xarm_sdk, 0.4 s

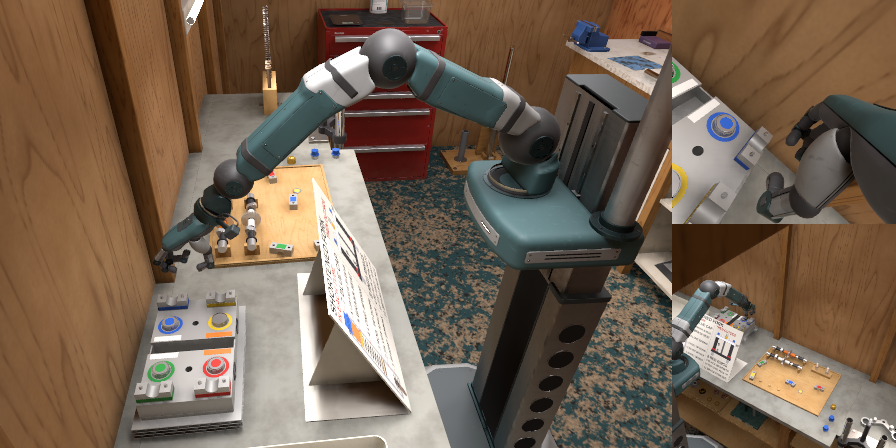R 756 63 157, 0 0 -100, 100 7 1, 23, tips 17 20 107, 17 74 108, 6 44 74. Base. Camera 533 873 846, -8 -81 -58, -100 9 2
arm.set_servo_cartesian([755.9, 63.2, 157.1, 179.7, -0.1, 93.9])
arm.set_gripper_position(208)
arm.move_thumb(16.6, 20.3, 106.9)
arm.move_index(16.6, 73.5, 107.9)
arm.move_middle(6.2, 44.0, 74.1)
base.move(0.0, 0.0, 0.0)

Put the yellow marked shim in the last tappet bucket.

arm.set_servo_cartesian([702.8, -58.0, 156.4, 180.0, -0.1, 83.5])
arm.move_thumb(16.5, 20.0, 106.9)
arm.move_index(16.6, 73.6, 107.9)
arm.move_middle(6.2, 43.9, 73.7)
